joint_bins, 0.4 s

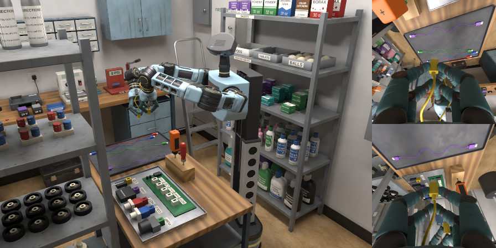R joints 104 13 -93 58 -53 75 40, 561 50 285, -4 54 -84, -100 -8 0, 10, tips 19 -13 129, 19 13 130, -19 5 128, -19 -5 128. L joints 114 44 -94 81 -53 87 42, 518 145 342, 0 -47 -88, 100 2 -1, 10, tips 19 13 129, 19 -13 130, -19 -4 130, -19 4 130. Torso joints 736. Base. Camera 656 1594 884, -21 -89 -40, -97 24 -2

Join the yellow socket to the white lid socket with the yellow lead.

128 127 128 126 128 129 128 0 128 128 128 128 128 128 128 128 128 128 128 128 116 149 129 117 127 133 98 0 128 128 128 128 128 128 128 128 128 128 128 128 128 128 128 128
